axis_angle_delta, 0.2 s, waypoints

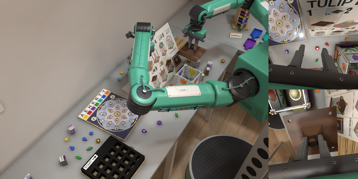R 487 58 236, -1 -1 -100, 95 30 -1, 23. L 503 397 262, -1 1 -100, 7 -100 -1, 40. Base. Camera -318 1025 1176, 56 -39 -73, -58 -82 -1

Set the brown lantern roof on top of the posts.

right position: -1.5 5.3 0.4; rotation: 0.97 -0.19 0.12 0.3; gripper: 0.0
left position: 0.0 0.0 0.0
base: 0.0 0.0 0.0
